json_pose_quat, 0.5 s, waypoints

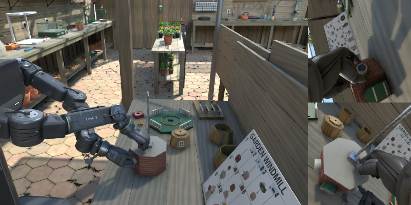R 691 -36 99, 2 2 -100, 100 1 2, 0, tips 29 55 83, 18 36 53, 4 34 54, -8 32 49, -19 32 46. L 648 -69 62, 59 58 -56, -70 71 1, 26, tips 13 -12 104, 13 -65 106, 6 -38 55, -8 -35 49, -18 -34 44. Base. Camera 810 -815 676, -8 91 -42, 100 9 -1
{"right": {"position": [0.691, -0.036, 0.099], "rotation": [0.001, -0.705, -0.709, -0.016], "gripper": 0.000, "thumb": [0.029, 0.055, 0.083], "index": [0.018, 0.036, 0.053], "middle": [0.004, 0.034, 0.054], "ring": [-0.008, 0.032, 0.049], "little": [-0.019, 0.032, 0.046]}, "left": {"position": [0.648, -0.069, 0.062], "rotation": [0.432, -0.331, 0.819, 0.182], "gripper": 0.026, "thumb": [0.013, -0.012, 0.104], "index": [0.013, -0.065, 0.106], "middle": [0.006, -0.038, 0.055], "ring": [-0.008, -0.035, 0.049], "little": [-0.018, -0.034, 0.044]}, "base": [0.000, 0.000, 0.000]}

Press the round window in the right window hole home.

{"right": {"position": [0.690, -0.037, 0.082], "rotation": [0.002, -0.705, -0.710, 0.001], "thumb": [0.027, 0.035, 0.099], "middle": [0.005, 0.034, 0.054], "ring": [-0.008, 0.032, 0.050], "little": [-0.018, 0.031, 0.046]}, "left": {"position": [0.646, -0.075, 0.062], "rotation": [0.430, -0.330, 0.820, 0.182], "gripper": 0.025, "thumb": [0.013, -0.014, 0.104], "index": [0.013, -0.064, 0.106], "middle": [0.006, -0.037, 0.062], "ring": [-0.008, -0.035, 0.052], "little": [-0.018, -0.034, 0.048]}}
